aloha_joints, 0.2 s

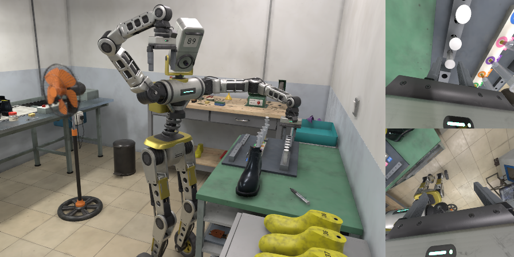R joints 16 143 19 96 -29 111 -160, 252 -316 516, 0 0 -100, 0 -100 0, 110. L joints 95 49 -106 67 -82 80 -52, 536 375 123, 0 0 -100, -93 -36 0, 38. Torso joints 474. Base. Camera 1168 -1156 624, -63 72 -28, 74 67 4
[1.658, 0.861, -1.856, 1.166, -1.432, 1.393, -0.914, 0.34, 0.280, 2.497, 0.324, 1.677, -0.514, 1.940, -2.795, 1.00, 0.474, 0.000, 0.000, 0.000]

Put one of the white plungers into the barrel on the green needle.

[1.657, 0.860, -1.856, 1.164, -1.431, 1.393, -0.915, 0.12, 0.280, 2.497, 0.324, 1.677, -0.514, 1.940, -2.795, 1.00, 0.474, 0.000, 0.000, 0.000]
